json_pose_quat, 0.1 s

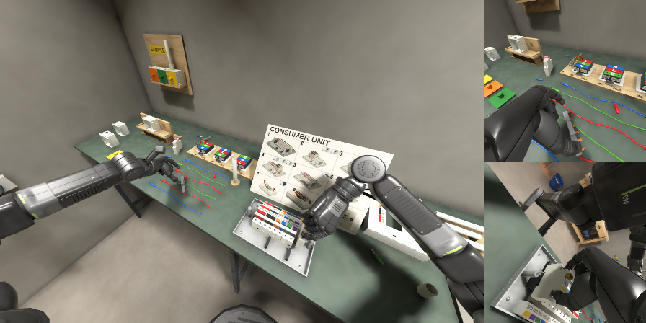R 359 -136 113, 15 40 -91, -93 36 0, 25, tips 14 20 124, 15 75 126, 6 45 63, -10 43 56, -22 42 51. L 534 378 83, 24 -44 -87, -87 -49 0, 55, tips 15 1 124, 15 -94 125, 7 -43 74, -10 -40 66, -21 -39 59. Base. Head 10 39. Camera 86 16 575, 75 13 -65, 17 -99 0
{"right": {"position": [0.359, -0.136, 0.113], "rotation": [0.179, -0.552, 0.805, 0.124], "gripper": 0.025, "thumb": [0.014, 0.020, 0.124], "index": [0.015, 0.075, 0.126], "middle": [0.006, 0.045, 0.063], "ring": [-0.010, 0.043, 0.056], "little": [-0.022, 0.042, 0.051]}, "left": {"position": [0.534, 0.378, 0.083], "rotation": [0.131, 0.833, -0.490, 0.222], "gripper": 0.055, "thumb": [0.015, 0.001, 0.124], "index": [0.015, -0.094, 0.125], "middle": [0.007, -0.043, 0.074], "ring": [-0.010, -0.040, 0.066], "little": [-0.021, -0.039, 0.059]}, "base": [0.000, 0.000, 0.000], "head": [0.169, 0.680]}

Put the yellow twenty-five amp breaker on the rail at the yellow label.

{"right": {"position": [0.359, -0.136, 0.114], "rotation": [0.179, -0.551, 0.806, 0.123], "gripper": 0.009, "thumb": [0.015, 0.036, 0.121], "index": [0.017, 0.059, 0.123], "ring": [-0.011, 0.042, 0.056]}, "left": {"position": [0.534, 0.379, 0.080], "rotation": [0.132, 0.835, -0.486, 0.222], "index": [0.015, -0.095, 0.125], "middle": [0.007, -0.044, 0.073]}, "head": [0.167, 0.680]}
